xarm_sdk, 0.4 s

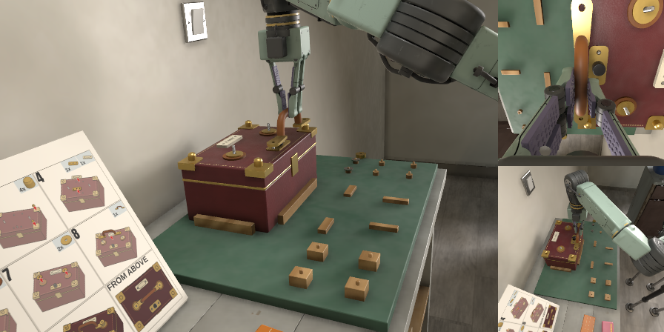R 704 58 1027, -1 -1 -100, 100 4 -1, 14. Camera 333 851 1223, 48 -81 -34, -87 -48 -8
arm.set_servo_cartesian([703.9, 57.6, 1026.6, -179.4, 0.3, 92.2])
arm.set_gripper_position(98)

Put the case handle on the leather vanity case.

arm.set_servo_cartesian([782.4, 60.7, 1031.6, -180.0, -0.1, 92.3])
arm.set_gripper_position(1)
